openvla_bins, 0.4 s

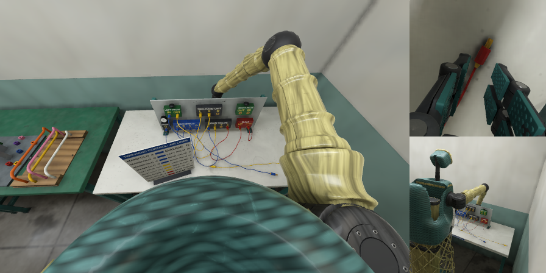R 73 -174 1100, -6 58 81, -18 -81 57, 30. Base. Head -10 55. Camera 866, 0 -57 -82

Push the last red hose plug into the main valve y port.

128 143 149 128 127 127 69 128 128 128 128 128
